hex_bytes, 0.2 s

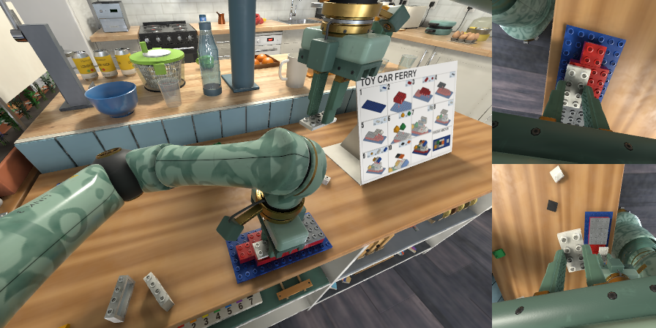R 134 164 319, -1 100 0, 53 0 -85, 24. L 47 370 179, -1 100 0, -32 -1 95, 24. Base. Head 10 42. Camera 436, 0 67 74, 100 0 0

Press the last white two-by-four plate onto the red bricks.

800800800800800800FFE800800800800800800FFF800800800800800
